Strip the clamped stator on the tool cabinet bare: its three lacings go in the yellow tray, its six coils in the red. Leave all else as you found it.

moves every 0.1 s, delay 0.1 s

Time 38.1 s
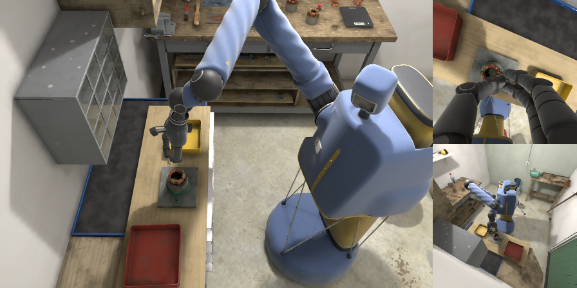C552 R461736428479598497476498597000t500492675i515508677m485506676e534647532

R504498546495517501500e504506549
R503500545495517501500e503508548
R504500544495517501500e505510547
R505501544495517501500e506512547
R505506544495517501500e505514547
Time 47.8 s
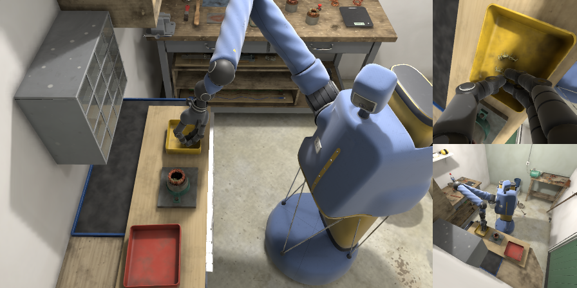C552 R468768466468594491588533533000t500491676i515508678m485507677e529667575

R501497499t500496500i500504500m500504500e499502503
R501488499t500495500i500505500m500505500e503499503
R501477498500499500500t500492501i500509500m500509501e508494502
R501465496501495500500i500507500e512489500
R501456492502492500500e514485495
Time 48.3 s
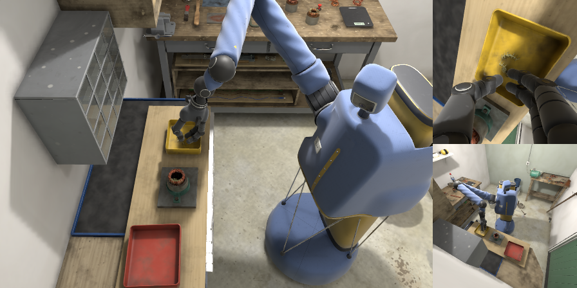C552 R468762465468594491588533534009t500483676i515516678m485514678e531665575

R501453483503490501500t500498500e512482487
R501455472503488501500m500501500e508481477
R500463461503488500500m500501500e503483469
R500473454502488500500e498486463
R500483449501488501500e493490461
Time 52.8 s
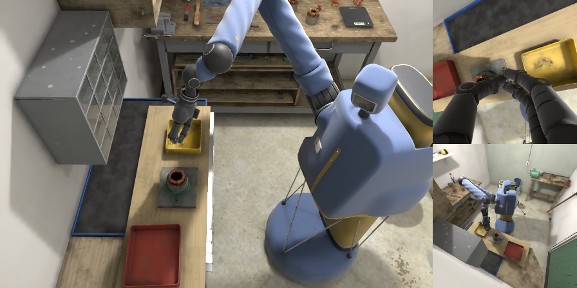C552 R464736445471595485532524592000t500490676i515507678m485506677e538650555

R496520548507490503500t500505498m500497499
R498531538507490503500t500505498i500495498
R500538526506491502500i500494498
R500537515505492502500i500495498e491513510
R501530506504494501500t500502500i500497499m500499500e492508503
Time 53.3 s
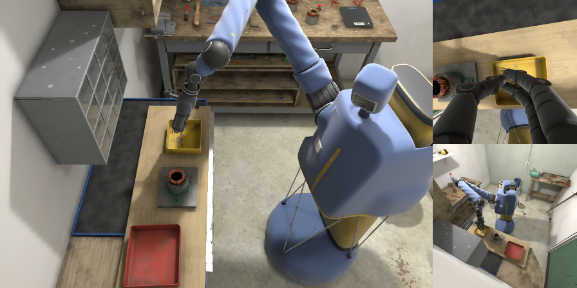C552 R462751467469594489513515598000t500491676i515506678m485505677e537658573

R502516501t500501500m500501500
hold
Rt500502499m500499500
Rm500499500
R501501499
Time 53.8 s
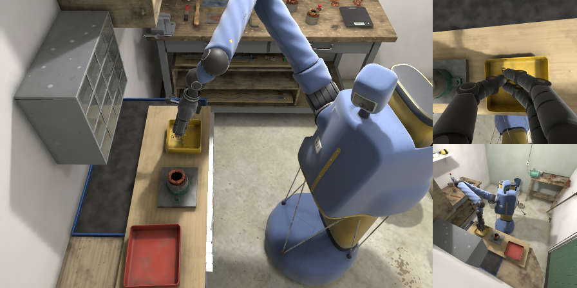C552 R462758468469594491510513599000t500491676i515507678m485506677e535660574

R501511498
R501522498
R501525498
R501520499500500501500
R502512499t500501500i500499500
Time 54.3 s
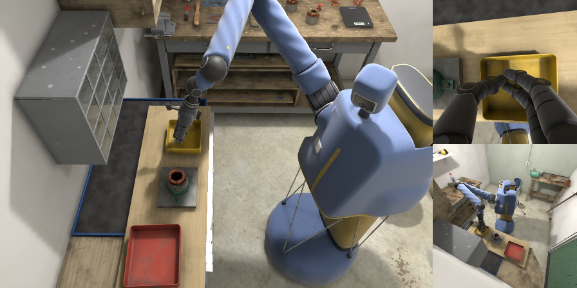C552 R462767467469595491510513599000t500491676i515506678m485505677e532663574

R502505499t500499500i500501500m500502500
Rt500498500i500503501m500504501
R501500499t500497500i500504500m500506501
R501490500t500496500i500505500m500507502e505496500
R501478499501499500500t500491500i500512500m500515502
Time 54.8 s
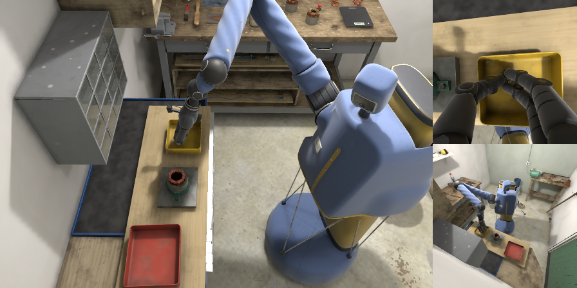C552 R462768467468594491510513599000t500488676i515509678m485506676e530665574

R502464495503494500500t500493500i500512500m500515502
R502456490504489499500i500511500m500513501
R501455479505486497500m500508501e511479475
R500460468507485496500
R500470456507484495500m500501500
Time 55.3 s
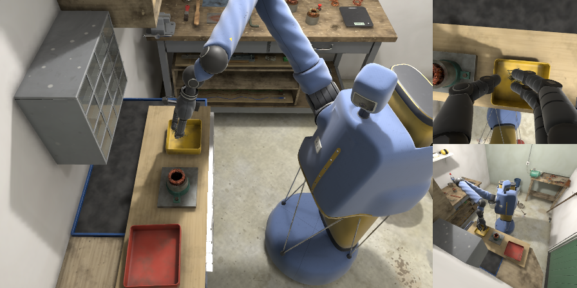C552 R462749461472596492493507600021t500480676i515523678m485524679e536656568

R500481449506484494500i500496500m500496499
R500491448506484492500i500495500m500495499
R500496448506485491500m500495500e490494435
R500500449505485491500m500497500e491497435
R501501452504486491500e492501438
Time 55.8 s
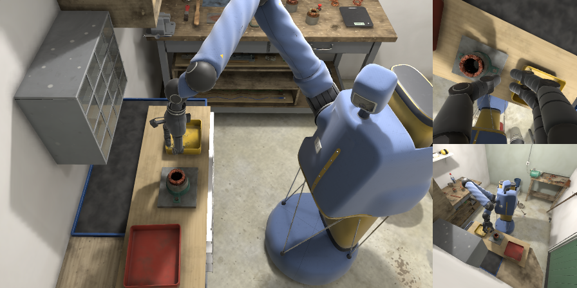C552 R461742435488599497465498594017t500480676i515519678m485520678e533649536

R501504462503488492500
R500508473502491494500
R501506486501495497500
hold
hold
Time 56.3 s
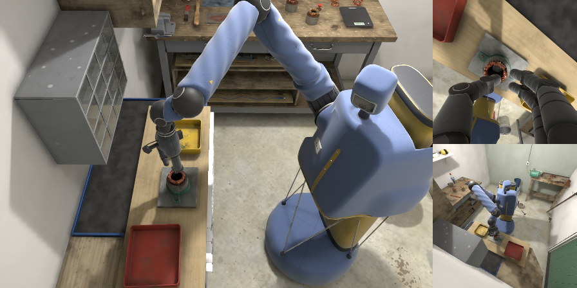C552 R461745420499600501449499586016t500480676i515519678m485519678e530649511

hold
hold
R500499501 B500500502
R499499505500501500500 B500500504
R499499509500502500500 B500500507
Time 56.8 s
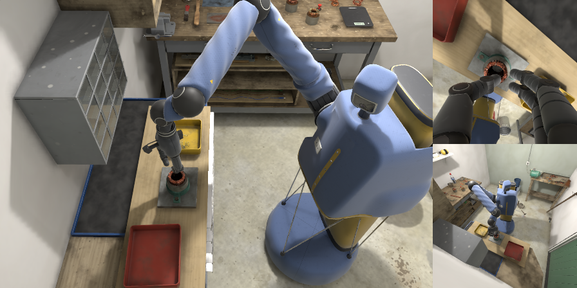C552 R461745420499600500449499586016t500480676i515519678m485519678e530649512

R498499513500502500500 B500500510
R498499516500503500500 B500500513
R497499519500503500500 B500500515
R496498522500503500500 B500500517
R495498524500504500500 B500500520
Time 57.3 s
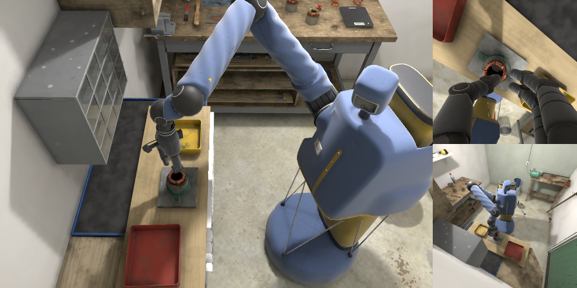C552 R461745421499600500450500586016t500480676i515519678m485519678e527650514

R495498526501505500500 B500500521
R495499528501505500500 B500500522
R495499529500504500500 B500500523
R495499529500504500500 B500500523
R495499529501505500500 B500500523
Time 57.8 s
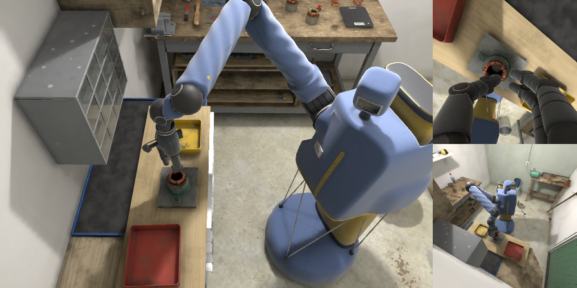C552 R461745421500600500450500586016t500480676i515519678m485519678e523650516

R495498528501505500500 B500500523
R495499527501504500500 B500500522
R496499525500504500500 B500500520
R496498523500504500500e501500517 B500500519
R497498521500503500500 B500500517
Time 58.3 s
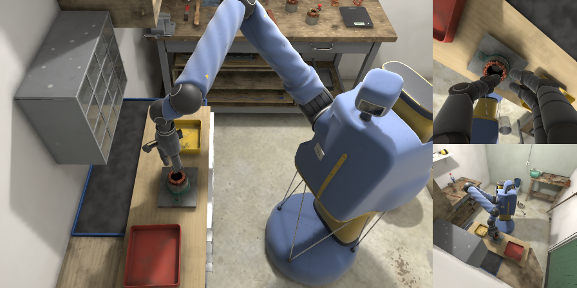C552 R461745421500600500450500587016t500480676i515519678m485519678e518650518

R498499517501503500500 B500500514
R498499514 B500500512
R499498510500502501500 B500500509
R500498507 B500500506
hold
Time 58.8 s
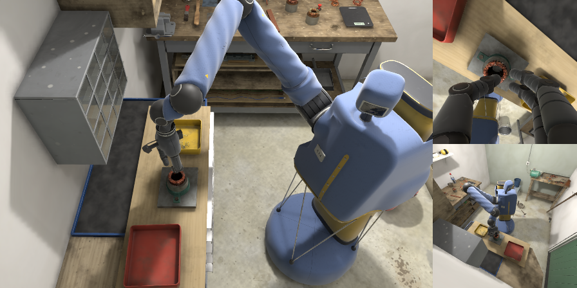C552 R461745420499600500450500587016t500480676i515519678m485519678e517650519

R501499500
hold
hold
hold
R502507499
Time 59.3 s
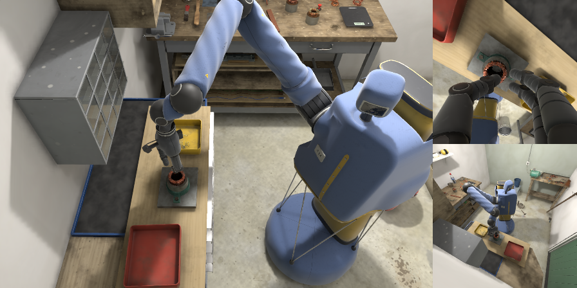C552 R461745420499600500450500587016t500480676i515519678m485519678e517650519

R502515499
R501519499
R501516499500500499500t500503500i500496500m500496500
R502511500t500504500i500495500m500495500
R502506500t500504500i500495500m500495500
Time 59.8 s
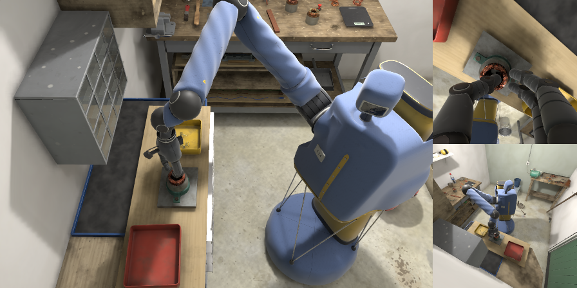C552 R461754420500600500450500586013t500482676i515517678m485517678e513653520

R502502500t500504500i500495500m500495500
Rt500504500i500495500m500495500
Rt500499500i500495500m500495500
R501500499t500501500i500499500m500499500
Rt500512495i500492496m500491496
R502499499t500523489i500484492m500484492
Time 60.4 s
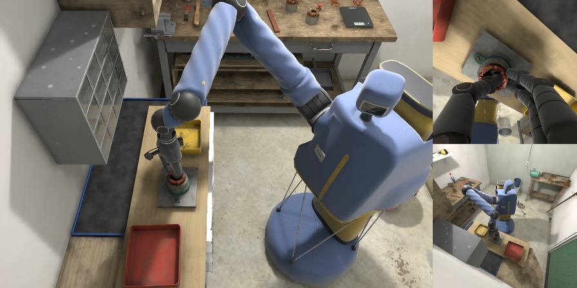C552 R461755420500600500450500586005t500484677i515511679m485511679e512655520

R502497499t500529483i500478488m500477488
R502496500t500527484
R502495500t500527485i500478489
R501493500
R502492500
R502491500
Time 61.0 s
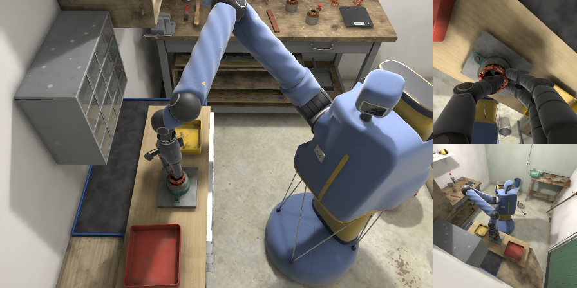C552 R461754420500600500450500586000t500488675i515510677m485510678e512654520

R501487499
R501478499
R502465499
R502456497500500501500e521482488
R502452489500502504500e525480482
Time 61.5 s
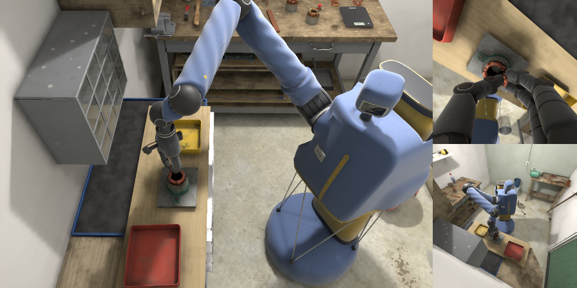C552 R461745420500600500450500586000t500488675i515510677m485510678e516651519

R501456478500505508500
R499470464500507510500
R498484453499507510500
R498494447499506509500
R498498446498506510500
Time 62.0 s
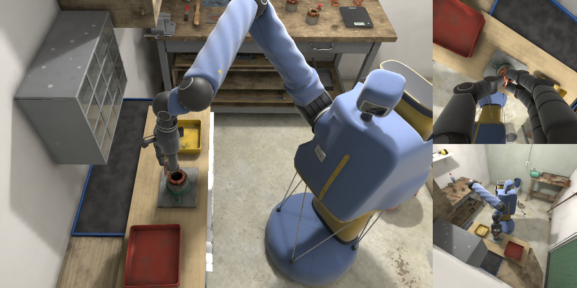C552 R460726406488599499458495591000t500488675i515510677m485510678e526643505

R499500446498507510500
R500500446497507509500
R499500445497506509500
R498499446497506509500e507508452
R498500446497506508500e508510450
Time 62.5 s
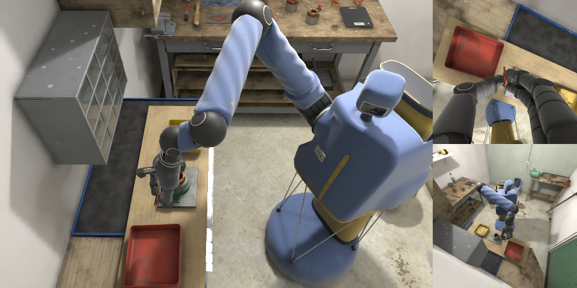C552 R457726377472596499470492595000t500488675i515510677m485510678e528645480

R498500446496506508500e508513450
R497503446496506507500e507517450
R498507447496506507500e506520449
R498515450496506507500e502522453
R498525455496506506500
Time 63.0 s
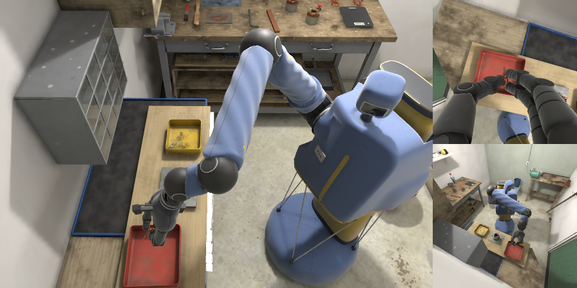C552 R455728349461592498482494598000t500488675i515510677m485510678e533652453

R499535466496506505500
R500540477497505504500
R500537488497504503500
R501529495497503502500
R502515499
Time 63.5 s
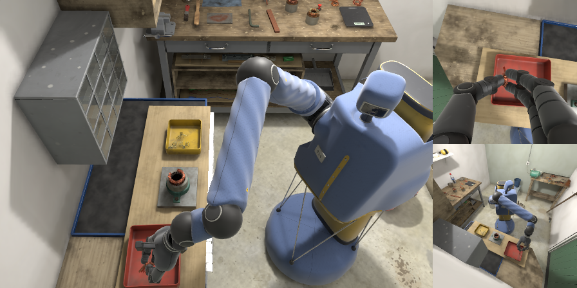C552 R453746332454589499493498600000t500488675i515510677m485510678e530663439

hold
hold
hold
R500511501
R500522502
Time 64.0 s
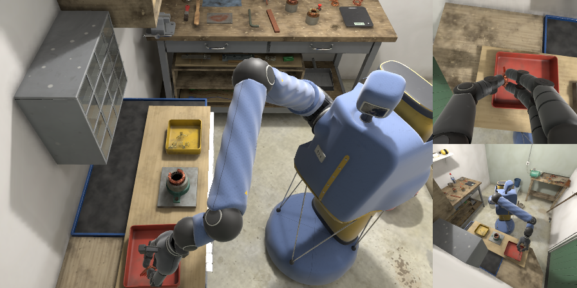C552 R454750332453588498494500600000t500488675i515510677m485510678e528664439

R500524502501500500500
R502518501t500520490i500483492m500483492
R505511500t500507497i500494498m500494498
R507505500t500499500i500501500m500501500
R508505501t500498500i500502500m500502500
